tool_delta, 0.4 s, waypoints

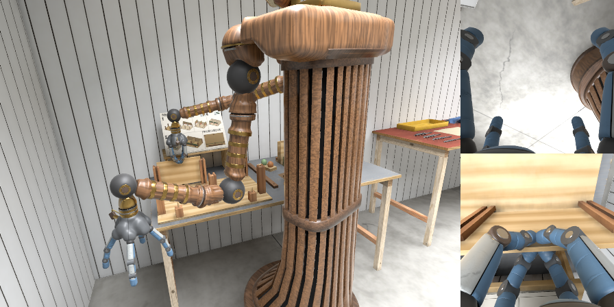R -351 492 1502, -2 100 1, -86 -2 51, 8, tips 0 -13 177, 12 -3 176, -2 14 177, -14 4 177. L -370 605 761, 0 100 0, -20 0 98, 195, tips 0 110 179, 110 0 179, 0 -110 179, -110 0 179. Base. Camera 683, -2 30 96, 100 7 0

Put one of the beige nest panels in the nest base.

R501500510500500500492t492529478i468522473m520460464r537478467 L500500500
